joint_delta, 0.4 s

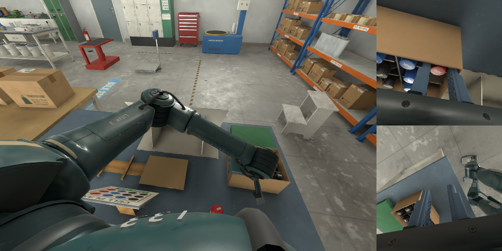R joints 110 82 -90 124 -76 105 -47, 331 -350 325, 0 0 -100, -100 0 0, 27. L joints 80 4 -106 95 -126 83 113, 435 -43 97, 41 9 -91, -23 97 -1, 27. Torso joints 453. Base. Head 23 43. Camera 106 32 586, 67 28 -68, 39 -92 0

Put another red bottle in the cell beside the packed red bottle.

R498501498502498497500500 L545524526548541528498501 T502 B500500500
